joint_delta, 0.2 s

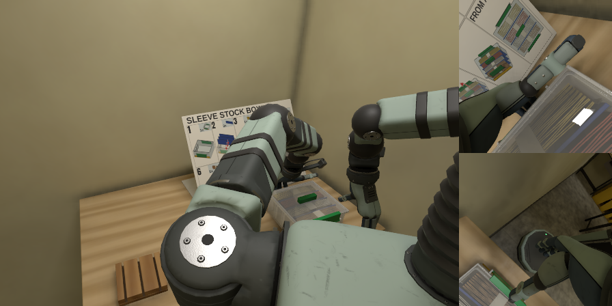R joints 125 1 59 93 68 -42 139, 444 -36 123, 34 24 -91, -72 -55 -42, 81, tips 13 -10 103, 18 89 104, 3 90 105, -11 89 103. L joints 105 -4 28 56 44 -29 18, 613 117 8, -29 -23 -93, -73 -57 37, 20, tips 102 -1 26, 17 -32 94, 4 -34 92, -9 -35 93. Torso joints 643. Base. Camera -138 148 584, 85 19 -49, 24 -97 3

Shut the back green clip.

R500500500501500500500500t500500500i500500500m500500500r500500500 L503499496491501488494499t500500500i500501500m500500500r500500500 B500500500
